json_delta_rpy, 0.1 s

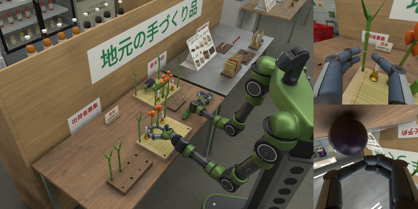R 332 -707 83, 1 -100 -9, 99 0 12, 0, tips 0 -7 129, 12 7 131, -12 4 130. L 669 -144 152, 99 -11 -6, -11 -99 2, 24, tips 0 21 146, 12 -20 146, -12 -20 147. Base. Camera 466 1050 1372, 10 -76 -64, -99 -16 3

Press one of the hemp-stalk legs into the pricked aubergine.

{"right": {"thumb": {"thumb_x": 0.0, "thumb_y": -1.0, "thumb_z": 1.0}, "index": {"index_x": 0.0, "index_y": 1.0, "index_z": 1.0}}}
